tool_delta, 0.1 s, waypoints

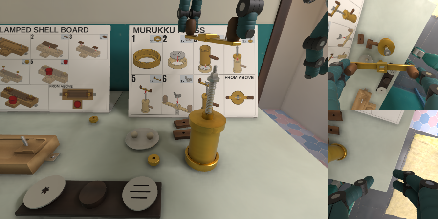R 281 66 273, 0 100 0, 95 0 31, 34, tips 0 -26 145, 12 25 147, -12 25 146. L 66 -3 256, -1 100 1, 33 1 -94, 120, tips 0 70 146, 12 -68 147, -12 -68 147. Base. Head 1 29. Camera 266, 0 48 88, 100 0 0

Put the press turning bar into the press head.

R500500500500500500499t500500500i500500500m500500501 L515510509500500505485t500490502i500507502m500508502 B499500500
